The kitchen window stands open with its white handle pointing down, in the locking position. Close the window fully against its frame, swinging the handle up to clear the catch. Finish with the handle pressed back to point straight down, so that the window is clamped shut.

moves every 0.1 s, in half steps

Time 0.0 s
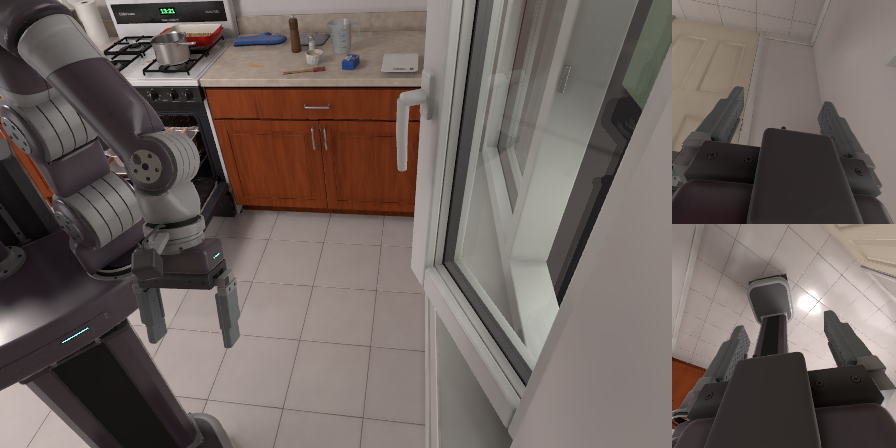C541 R367620264500600499420500441094e331530313 L444620330500591459599493485094e397527385

R499498502 L499498502
R499494502 L499492502
R499480502e500482500 L499480502e500482500
R497462501e500464500 L497464501e500464500
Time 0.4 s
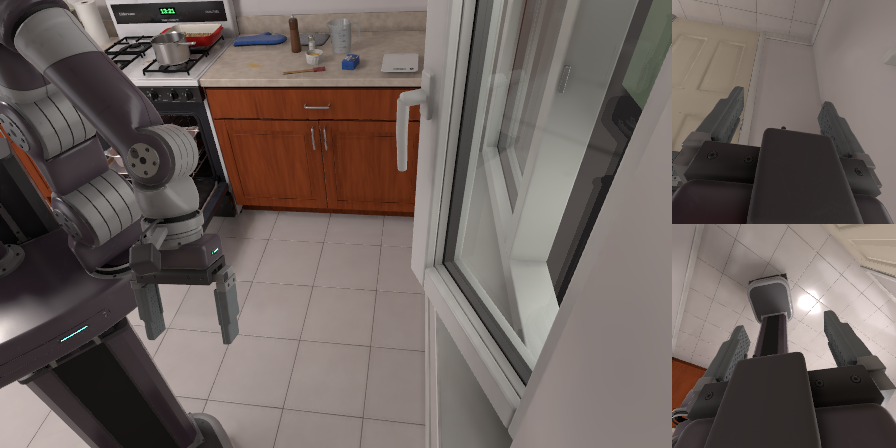C541 R367617264500600499420500441094e330529313 L444617330501591459599493485094e396526385

R497450501e499454502 L497452501e499456502
R498448503e497456505 L499446502e495456504
R498452503e499456502 L498450503e497456501
R499458502e501458498 L499458502e501456498
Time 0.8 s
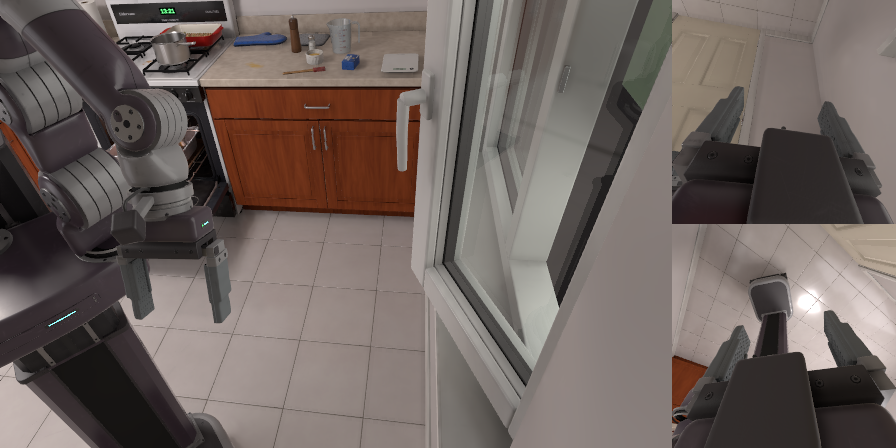C541 R367607264500600499420500441094e330519313 L444606330500591459599493485094e396517385

R500468500e503460495 L500470500e507458495
R500484500e503476495 L497484501e506474497
L497496501
hold
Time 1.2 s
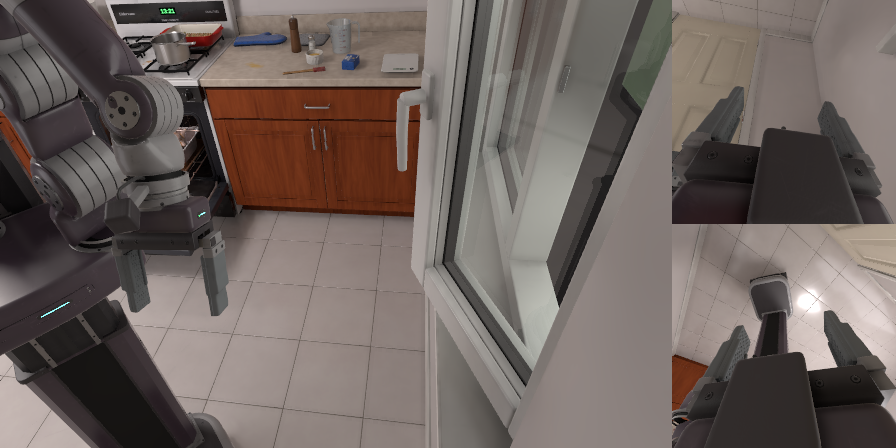C541 R367604264500600499420500441094e331514312 L444604329500591459599493485094e397511385

hold
hold
L515494518496506486500
L536488533496512472500
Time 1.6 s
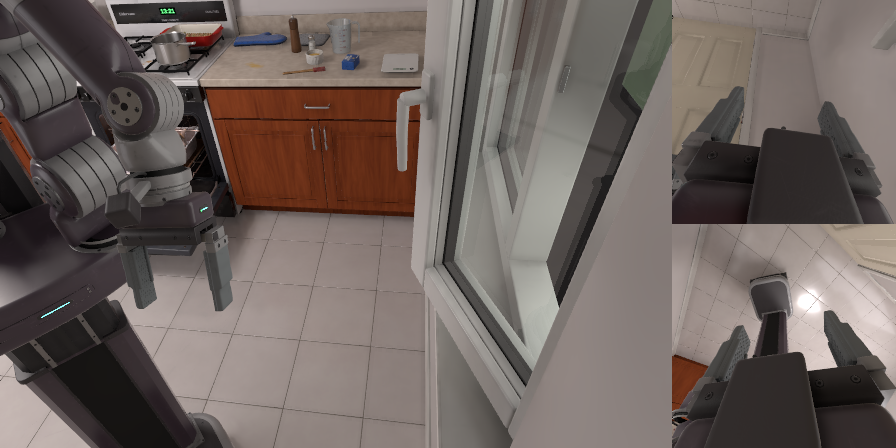C541 R367604263500600499420500441094e331514313 L447603332505591458597486482094e396511385

L556486547497520457500
L569484557501524443500
L575482562509524438500
L574478564517524440500
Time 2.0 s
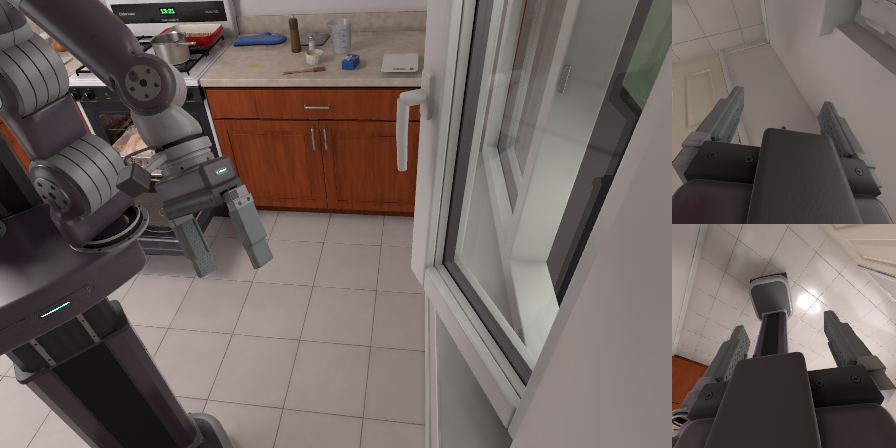C541 R367604264500600499420500441094e331514313 L461599343533584457580450466094e390511388

L571478565524522442500
L572476568533518443500
L568476570539516449500
L567474572543514454500
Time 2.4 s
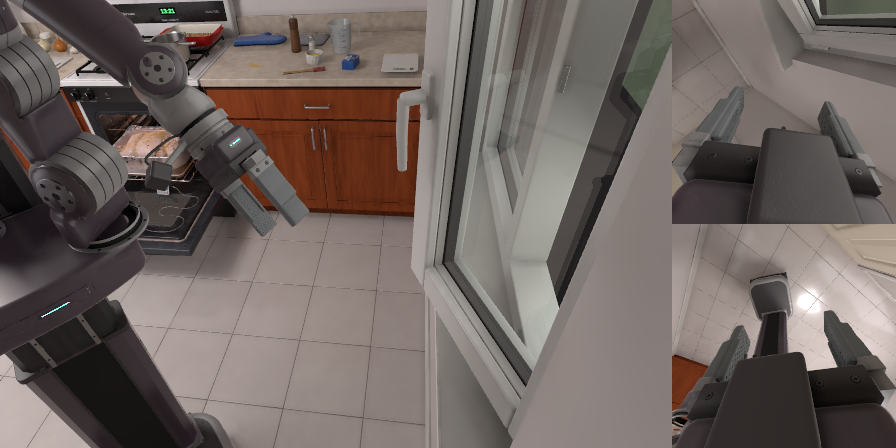C541 R367604264500600499420500441094e331514313 L477594358560574469550436442094e387512389

L564472577552512459500
L560470575553508464500
L547476555541506473500
L527486537529502487500
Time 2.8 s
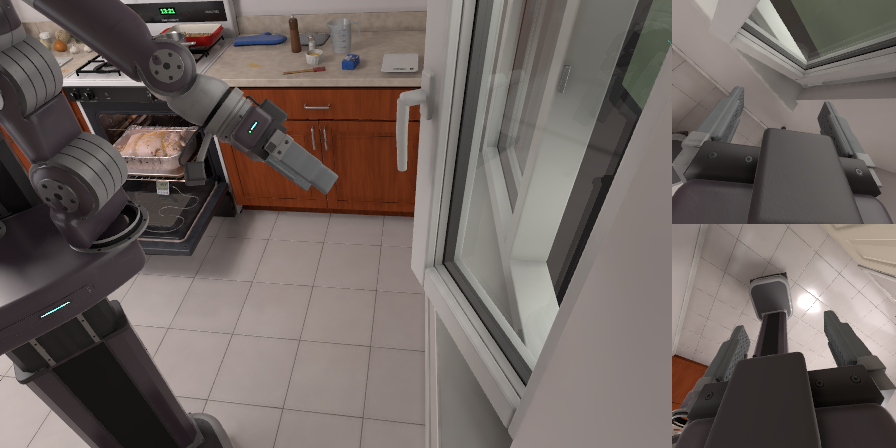C541 R367604264500600499420500441094e331514313 L488588370574566488532449420094e388511388

Re500500500 L516492528522500494500e510496499
L514490524519500495500
L514488527520502493500
L513484526519500495500
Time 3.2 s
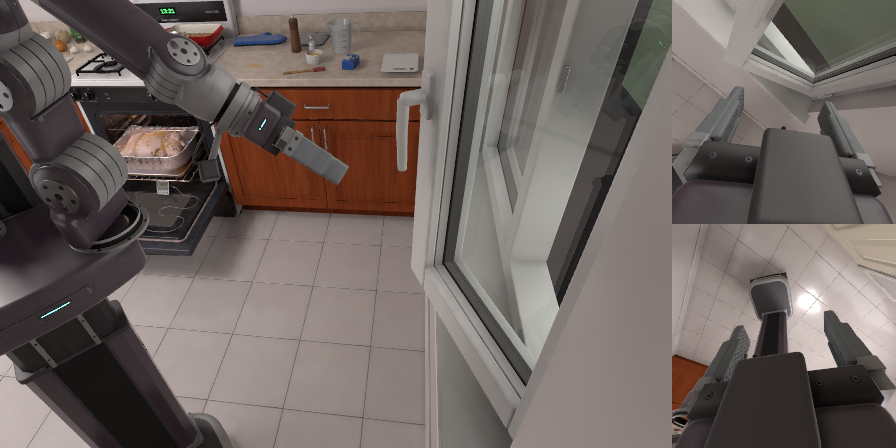C541 R367604264500600499420500441094e331514313 L491587376577564497530460413094e390511387

L515486525520500493500
L529478542536502493500
L540468563554502495500
L536472561551500500500
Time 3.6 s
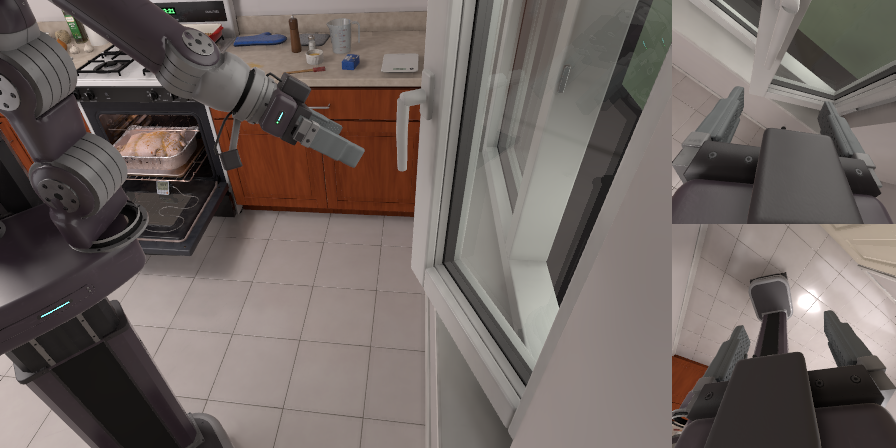C541 R367604264500600499420500441094e331514313 L498582386579559515528486405094e394511387

L527478546538500502500
L514484524522500501500
hold
hold
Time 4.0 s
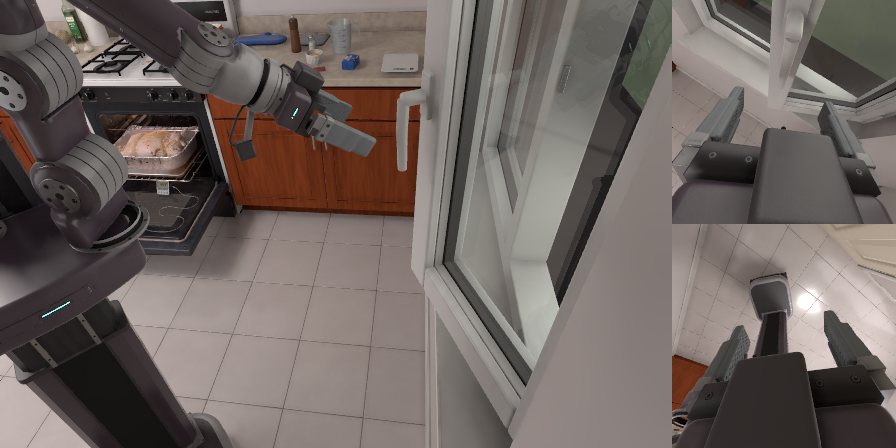C541 R367604264500600499420500441094e331514313 L501580390578558523528500404094e397511386

hold
hold
hold
L498498503
L498496503
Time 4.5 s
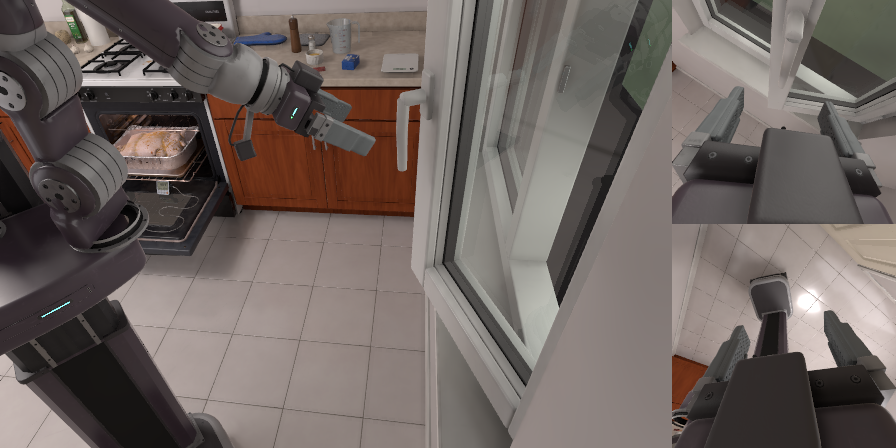C541 R367604264500600499420500441094e331514313 L501580390578558523528500404094e397511386

hold
hold
hold
L517516507500500500462
L538536515
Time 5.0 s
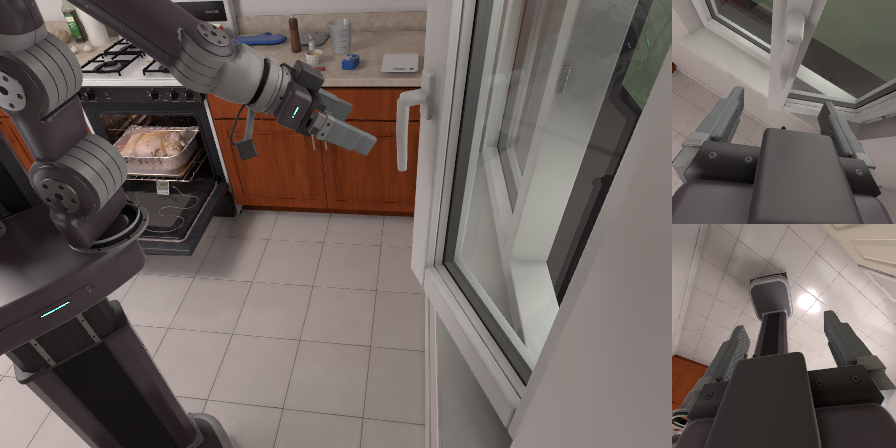C541 R367604264500600499420500441094e331514313 L502581391579557523528500404093e399511386

L556550519
L564554521
L564552521501500498500
L556546519
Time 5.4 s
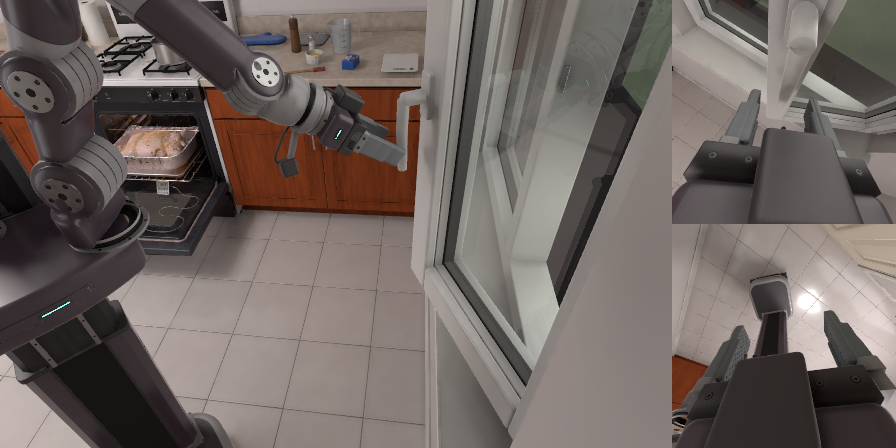C541 R367604264500600499420500441094e331514313 L516592395578558523528500404056e417514385

L542534515
L528522512
L513510505
hold
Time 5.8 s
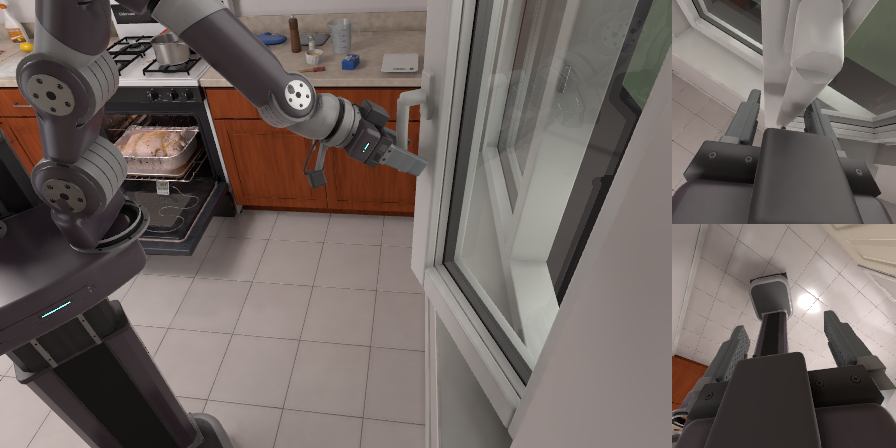C541 R367604264500600499420500441094e331514313 L523598398579557523528500404056e427518386

hold
hold
hold
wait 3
L495496501
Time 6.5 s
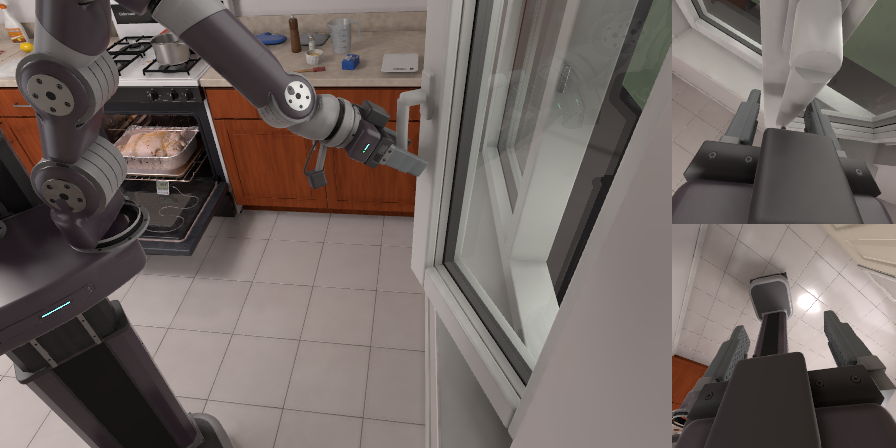C541 R367604264500600499420500441094e331514313 L523598397579557523528500404056e427518386

hold
hold
L497498501
L497498501500500500460
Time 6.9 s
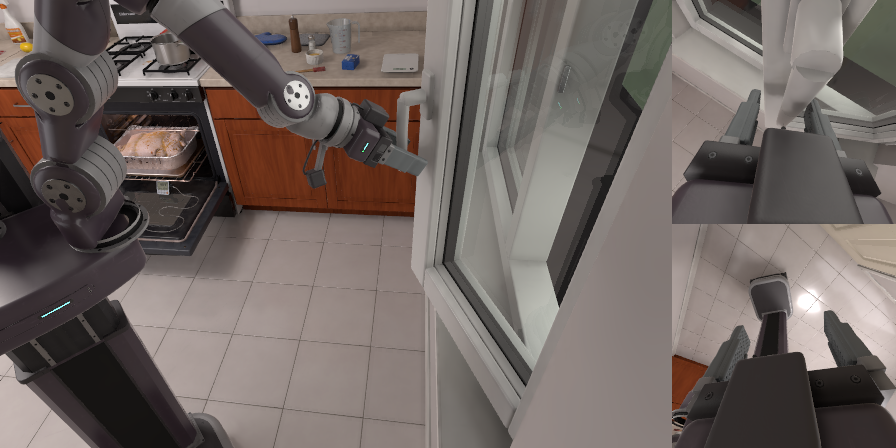C541 R367604264500600499420500441094e331514313 L523598398579557523528500404056e426518386

L497498501500500500460
L497498501500500500460
L496498502500498500479
hold
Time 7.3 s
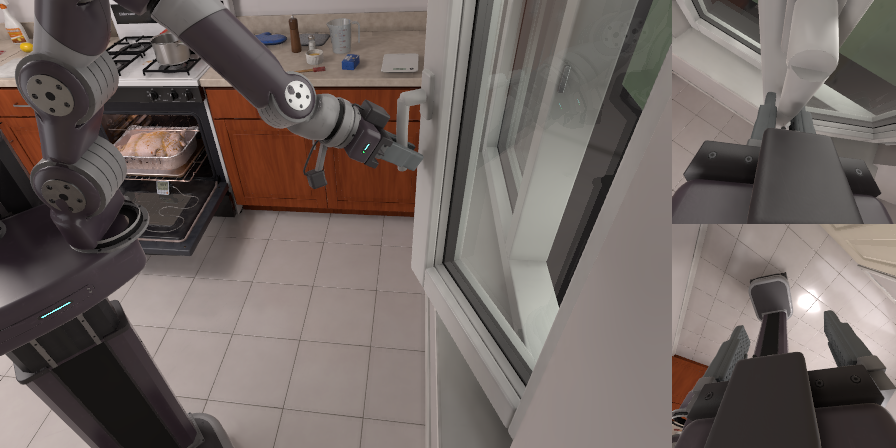C541 R367604264500600499420500441094e331514313 L523598397579557523529500404021e426518386

hold
hold
hold
L501496491490500497500
L504496477479500492500
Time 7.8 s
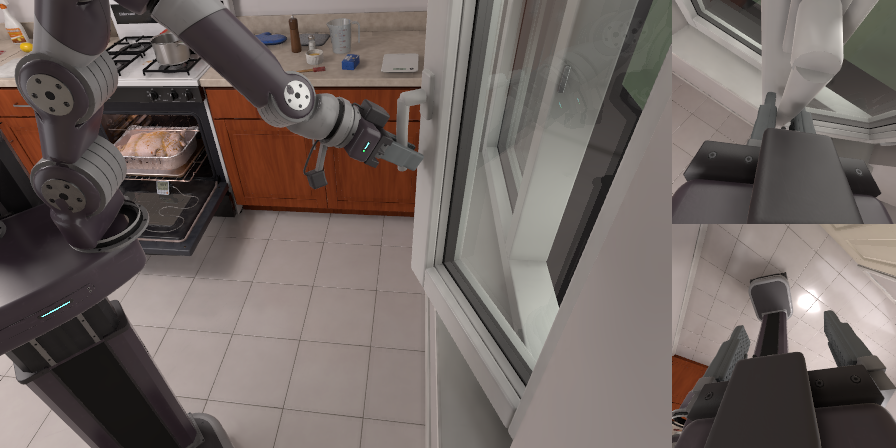C541 R367604264500600499420500441094e331514313 L523598397579557522529497404021e426518386

L507494465470500492500
L511490453467500490500
L516486442459502487500
L517482436457502486500
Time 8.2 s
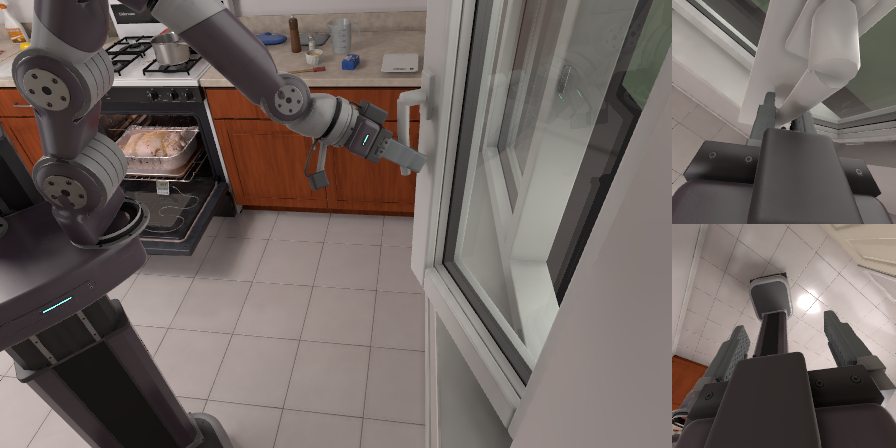C541 R367603265500600499420500441094e331514313 L525597392583555509528472408022e426518386

L518478438457502486500
L517474443458502485500
L515470446460502486500
L515466451460502486500
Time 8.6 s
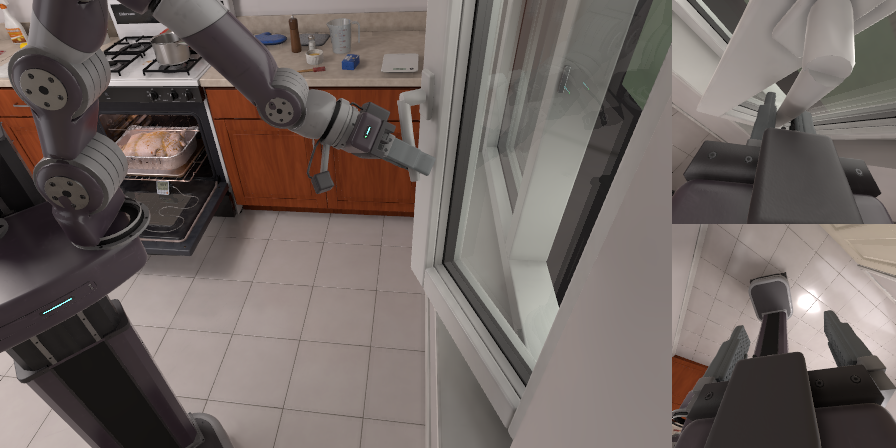C541 R367603265500600499420500441094e331514312 L527595385587550495526446420021e426519387

L514462453459502483500
L515460455459502483500
L513458459459502483500
L512454460460502481500
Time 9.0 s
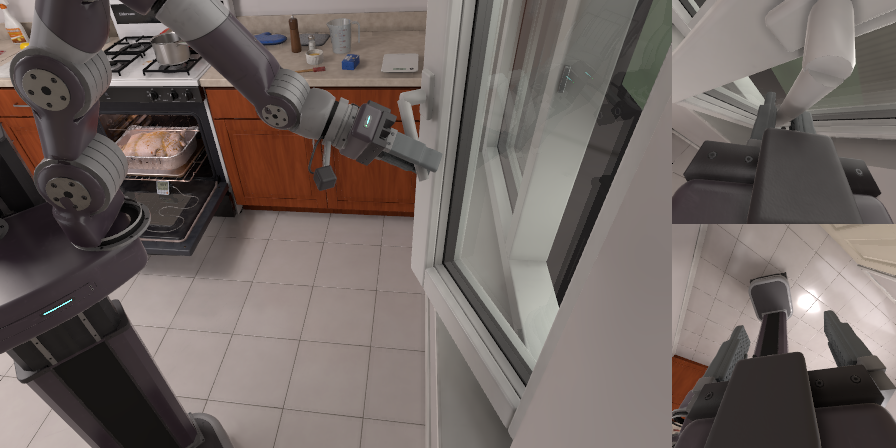C541 R367603265500600499420500441094e330514313 L528591380590540483521425437021e426519388

L511452465458500480500
R497502494 L510450467458500480500
L510448471458500480500
L511446474458500480500
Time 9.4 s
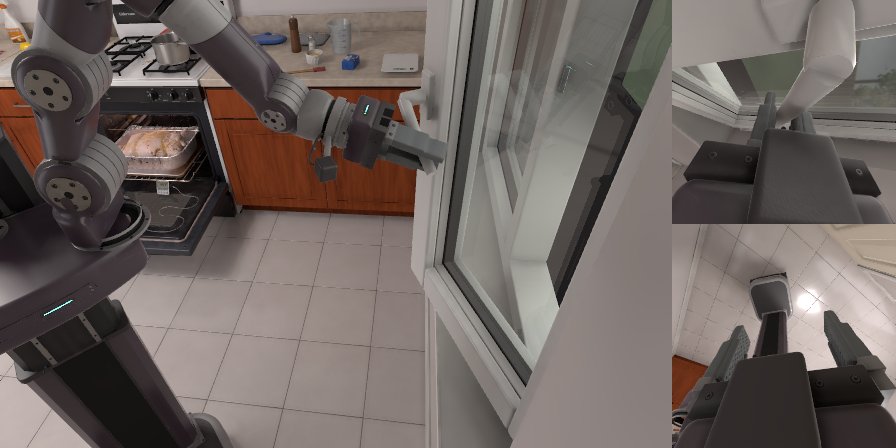C541 R367604264500600499420500441094e331514313 L529585376593527474515410459021e427519388

L509444477458500480500
L507444481458500477500
L505444484458498477500
L509442489458500480500
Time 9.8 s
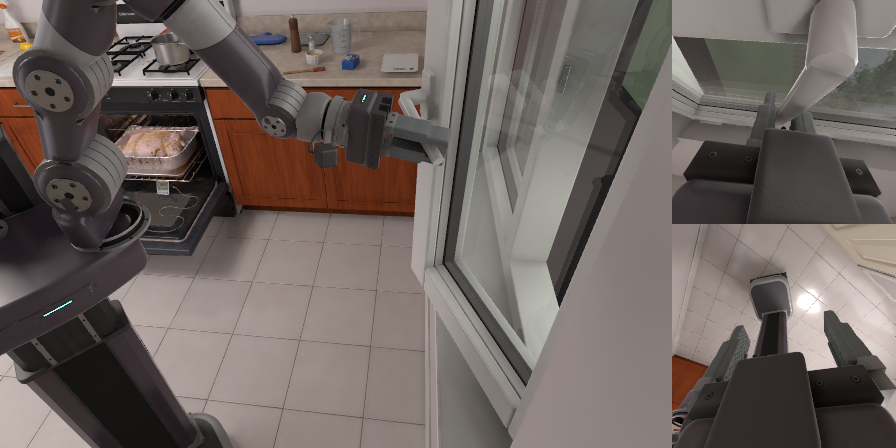C541 R368604264500600499420500441094e331514313 L530579373594512469508401485022e428520389

L523442497458506480500
L539444504462514482500
L557456510473520487500
L567468512485524489500
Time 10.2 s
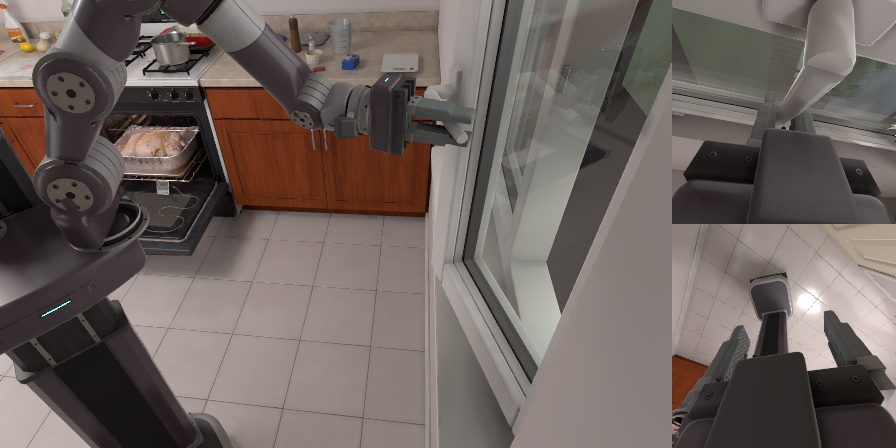C541 R367604264500600499420500441094e331514313 L540573375589500455502400503022e436525393

L568480510498524492500
L564484505505524496500
L553488501509522496500
L542492499512518495500
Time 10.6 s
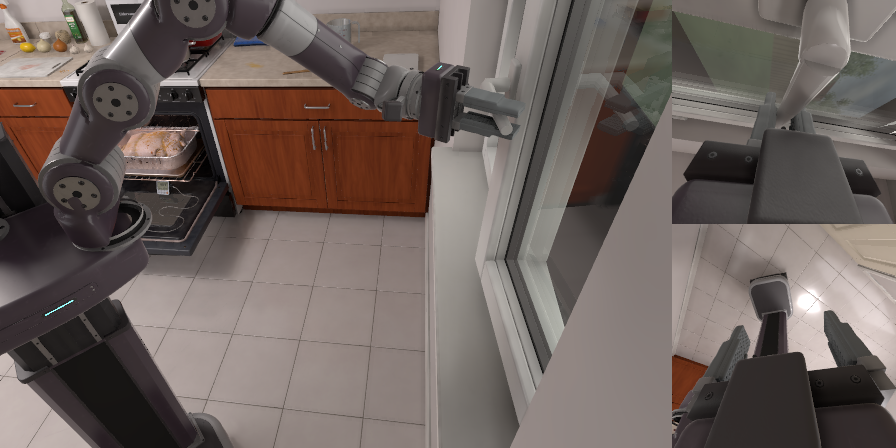C541 R368604264500600499420500441094e331514312 L553573377580501440501400500021e449535399

L531492499509514496500
L524492498504512498500
L520490498501510498500
L515490497502506497500
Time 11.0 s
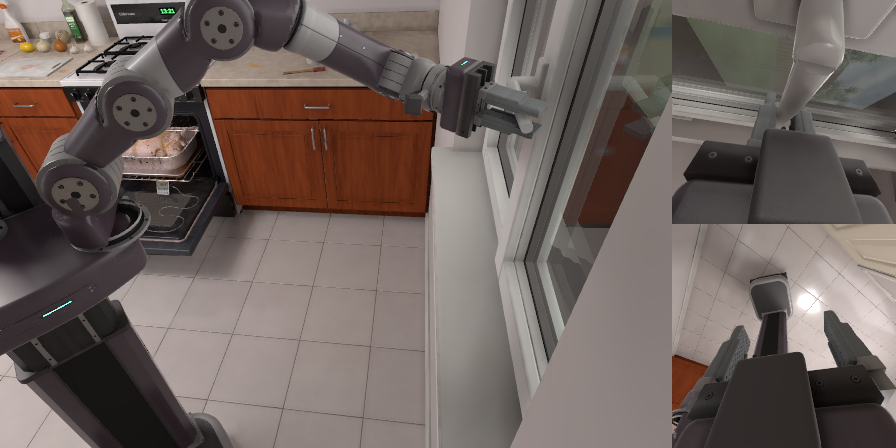C541 R367604264500600499420500441094e331514312 L560574376573503432501400496021e455543402

L511490497
L511490497
L513490498
hold
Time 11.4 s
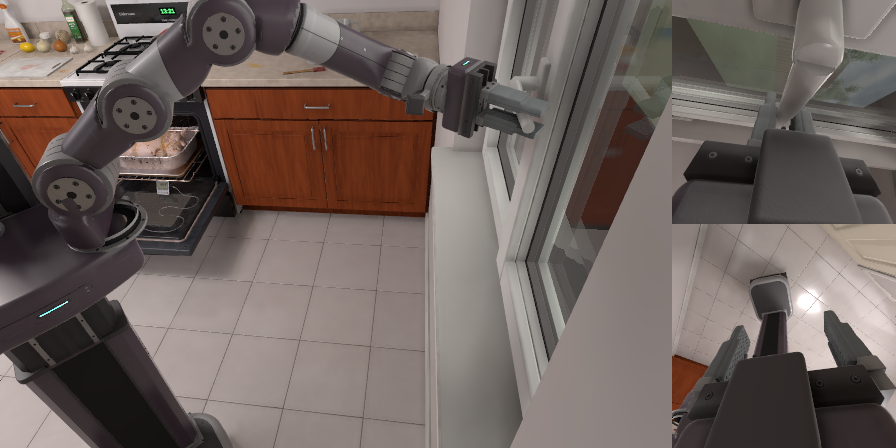C541 R366604264501600499420500441094e331514313 L560574376573503432500400496021e457545402

hold
L510500499511502497500
L507512500522502494500
L507524504531500495500
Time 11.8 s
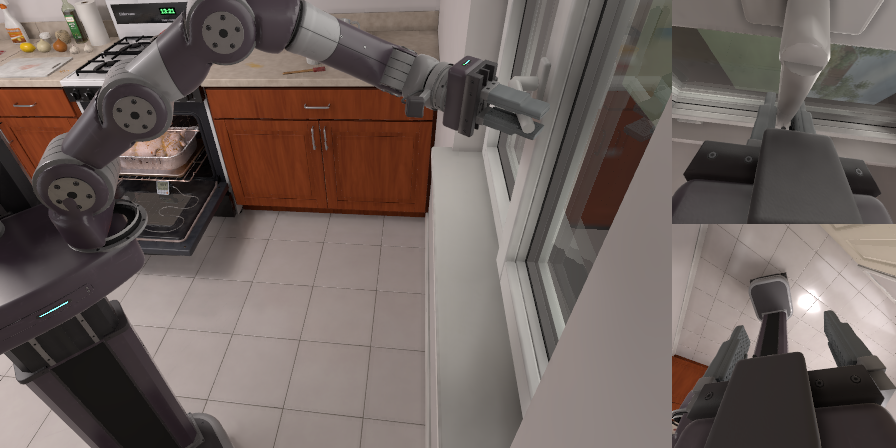C541 R367604264501600499420500441094e331514313 L560574377573507432497401486022e457545402

L506536506535500495500
L507548509541500496500
L509558512545498498500
L509560517545498498500
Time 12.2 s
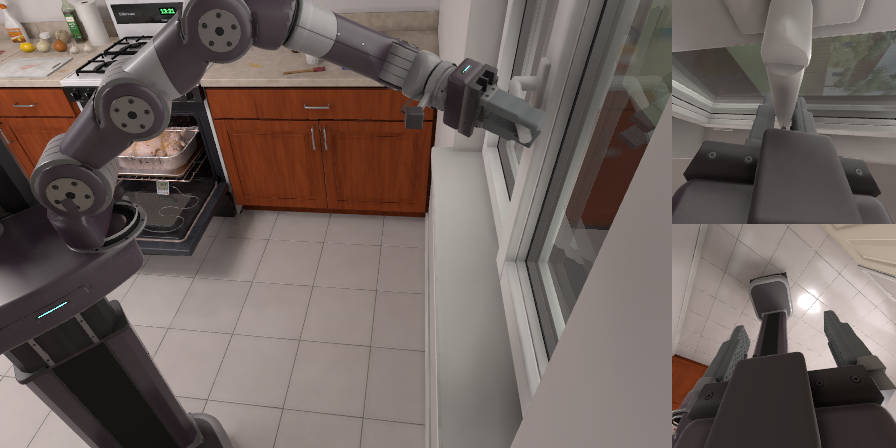C541 R366604263501600499420500441094e331514312 L561579378573519435492407464023e456544402

L508560521547498500500
L508558526547498500500
L508556530545498498500
L509554533545498498500
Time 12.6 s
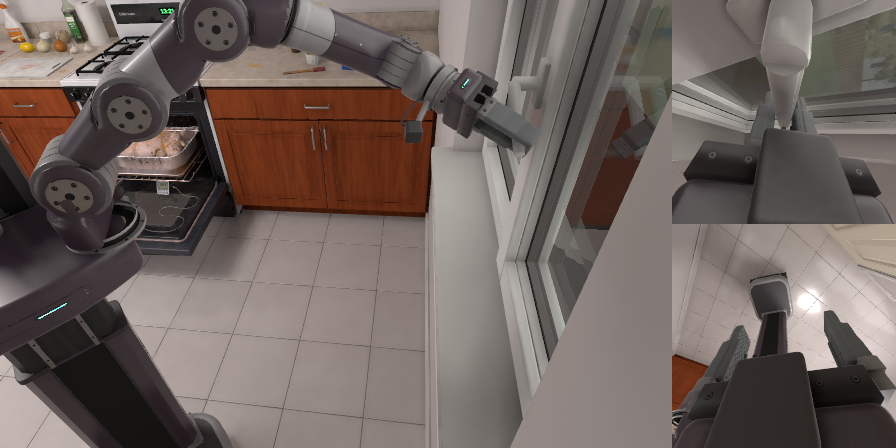C541 R366604263501600499420500441094e331514313 L561585380575533442489421440023e456543401

L508552537544498500500
L508550542545496498500
L508548546543496497500
L507544548543496497500
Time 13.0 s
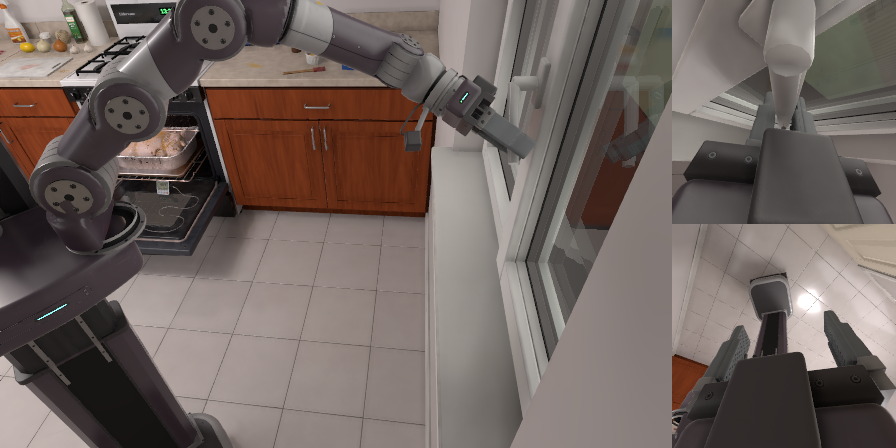C541 R366604263501600500420500441094e331514313 L562591385576544453486440421023e455542401

L506540550543496497500
L506536552543496497500
L505532554545496498500
L506528557546498497500
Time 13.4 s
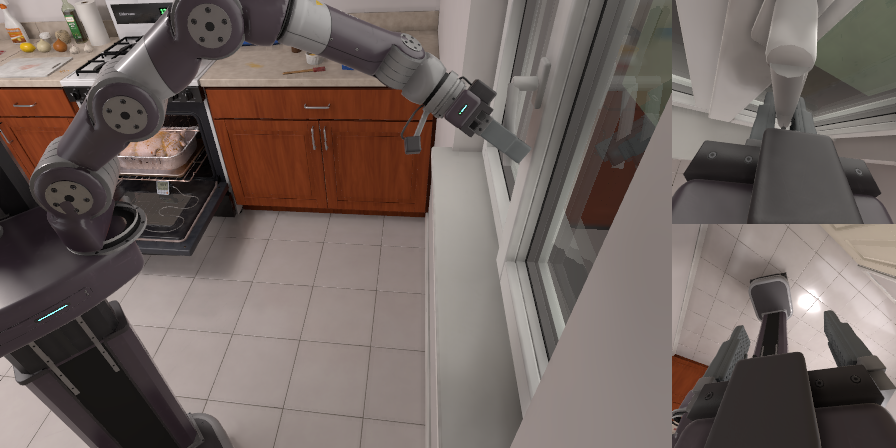C541 R367604263501600500420500441094e330514313 L563595391578553467485464408023e454541400

R501496510 L506524557544498496500
L505518559542498495500
L507514560544496496500
L506510561544496496500
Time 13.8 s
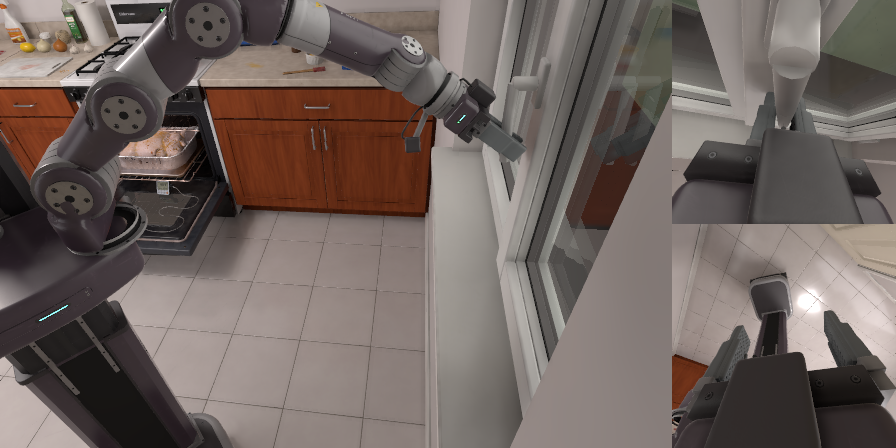C541 R367604263501600500420500441094e330514313 L564597398580557482484490402022e454540399

L505506559542496495500
L504502556538498494500
L503500550533498496500
L502500540523496497500
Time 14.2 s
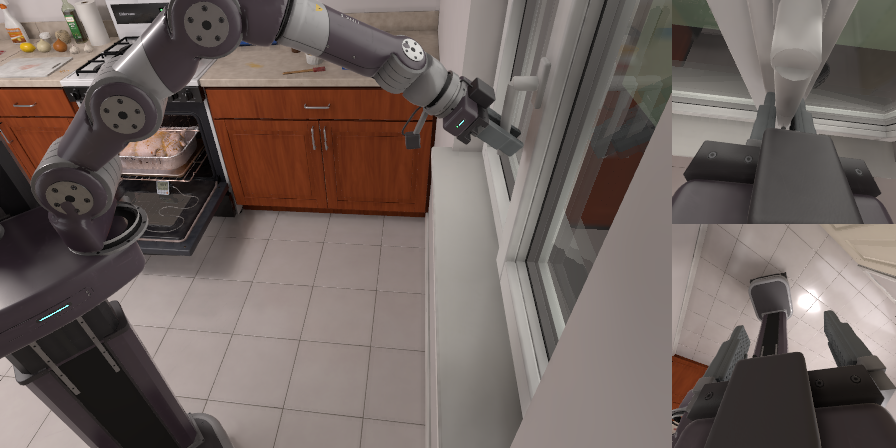C541 R367604263500600500420500441094e330514313 L565598403582557493484511402022e454540398

L501500533
hold
hold
L498498515493496500540
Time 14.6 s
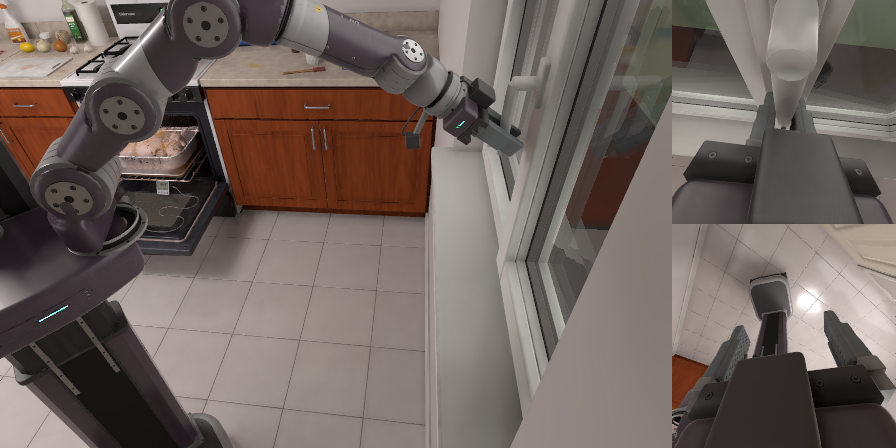C541 R367604262500600500420500441094e330514313 L565598403582557493485510402024e454540398

L495496501478496501540
L485498494482500503540
L478490490495500501531
L460472488
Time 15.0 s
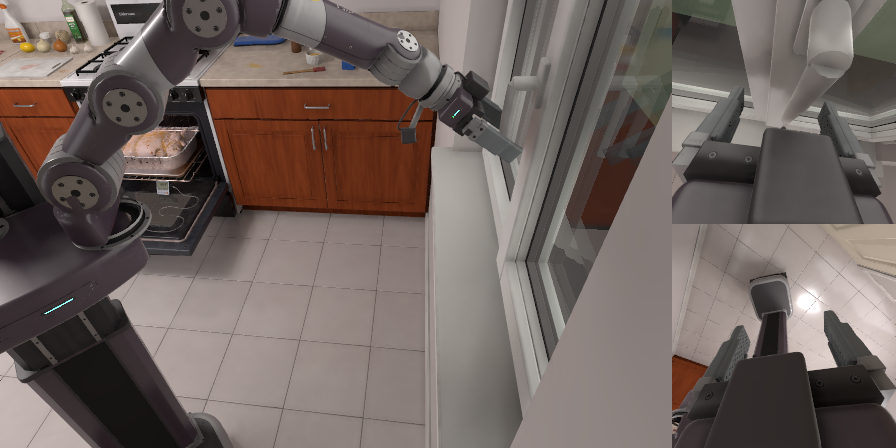C541 R367603265500600499420499441094e331514313 L563596405581557488486499401094e452538399

R494502490 L441458493
L427450506
L422448515
R499496509 L425452521
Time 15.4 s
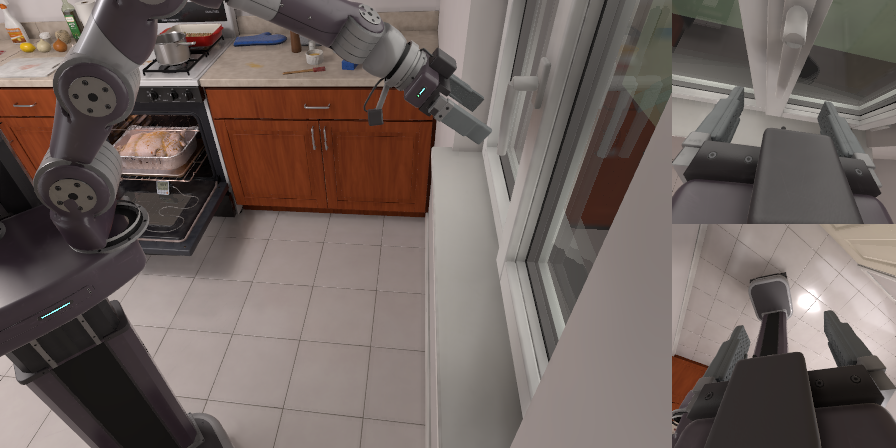C541 R367604263500600499419500441094e330514313 L548585404582557489486500401094e440527397

L434460517
L460476505
R498500496 L485492498
hold
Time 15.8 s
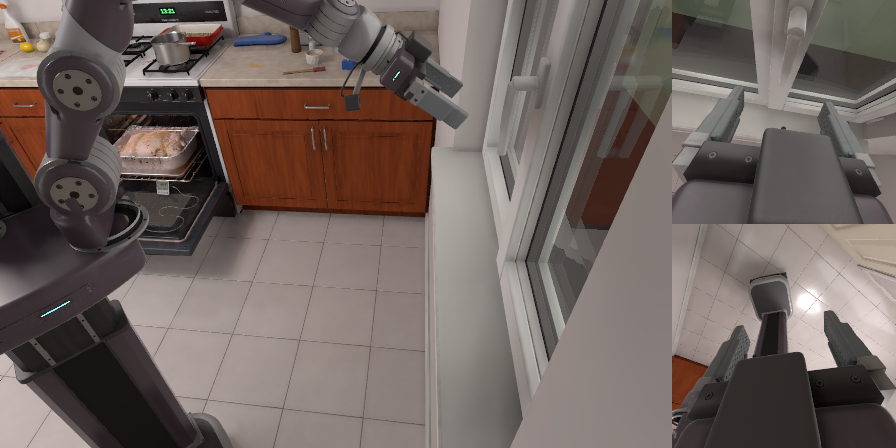C541 R367604264500600499420500441094e331514313 L541581406581557489486500401094e432522397

hold
hold
hold
L494496503
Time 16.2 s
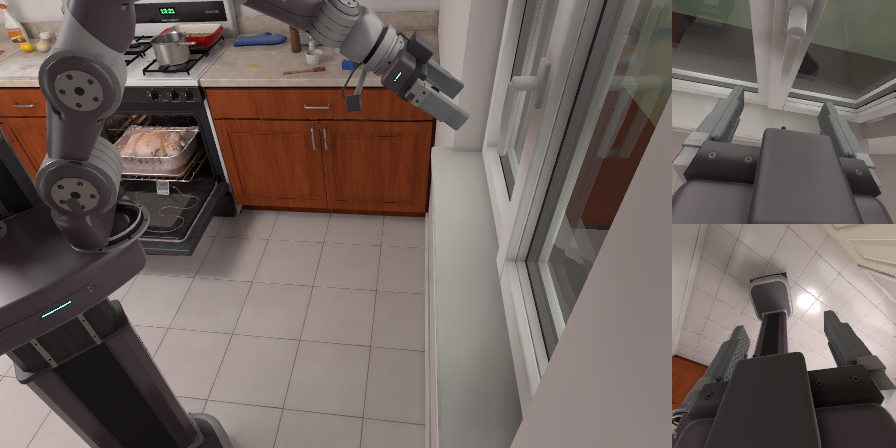C541 R367604264500600499420500441094e331514313 L542581406581557489486500401094e432522397

L494496503
hold
hold
hold
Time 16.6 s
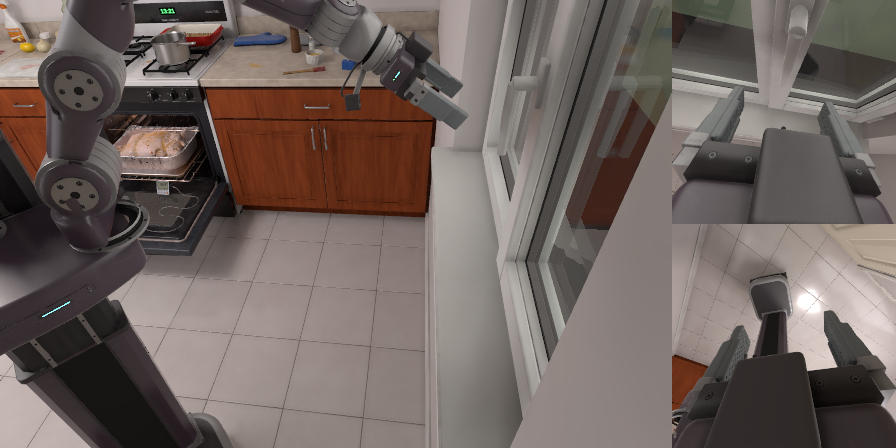C541 R367604264500600499420500441094e331514313 L541581406581557489486500401094e432522397

hold
hold
hold
hold
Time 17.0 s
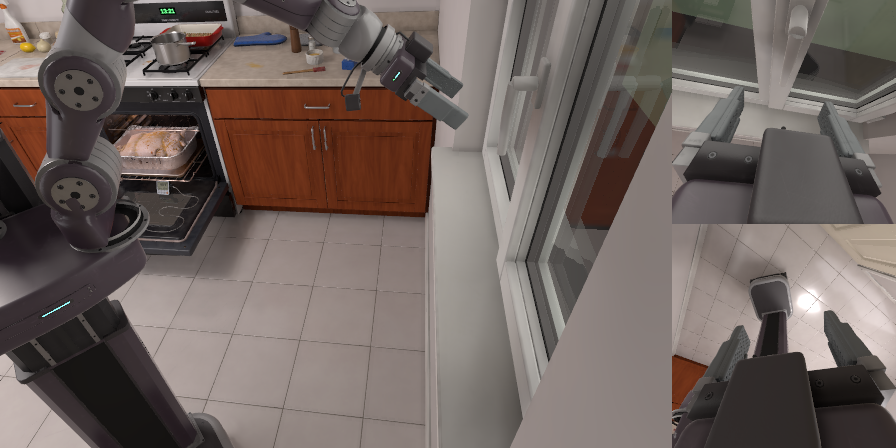C541 R367604264500600499420500441094e331514313 L541581406581557489486500401094e432522397

done
